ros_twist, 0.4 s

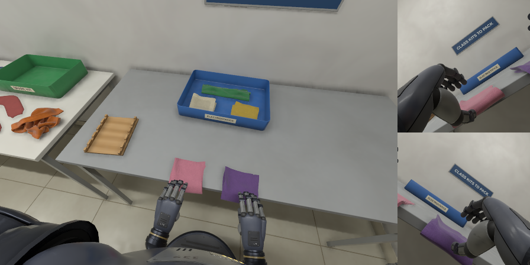R 298 -107 40, 83 11 -54, 54 7 84, 55, tips 14 12 125, 21 82 126, 4 82 125, -12 83 122, -27 85 109. L 298 105 38, 83 -13 -54, -54 8 -84, 55, tips 15 -12 124, 21 -82 126, 4 -82 126, -13 -83 122, -27 -85 110. Base. Head 10 52. Camera 124 13 641, 61 11 -79, 17 -98 0

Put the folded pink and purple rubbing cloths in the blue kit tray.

right_twist: {linear: {x: -0.015, y: -0.001, z: -0.088}, angular: {x: 0.03, y: -0.17, z: 0.00}}
right_gripper: {position: 0.056}
right_thumb: {thumb_x: 0.000, thumb_y: 0.000, thumb_z: 0.000}
right_index: {index_x: 0.000, index_y: 0.000, index_z: 0.000}
right_middle: {middle_x: 0.000, middle_y: 0.000, middle_z: 0.000}
right_ring: {ring_x: 0.000, ring_y: 0.000, ring_z: 0.000}
right_little: {little_x: 0.000, little_y: 0.000, little_z: 0.000}
left_twist: {linear: {x: -0.015, y: 0.002, z: -0.088}, angular: {x: -0.02, y: -0.17, z: -0.01}}
left_gripper: {position: 0.056}
left_thumb: {thumb_x: 0.000, thumb_y: 0.000, thumb_z: 0.000}
left_index: {index_x: 0.000, index_y: 0.000, index_z: 0.000}
left_middle: {middle_x: 0.000, middle_y: 0.000, middle_z: 0.000}
left_ring: {ring_x: 0.000, ring_y: 0.000, ring_z: 0.000}
left_little: {little_x: 0.000, little_y: 0.000, little_z: 0.000}
cmd_vel: {linear: {x: 0.000, y: 0.000}, angular: {z: 0.000}}
head: {pan: 0.00, tilt: 0.00}
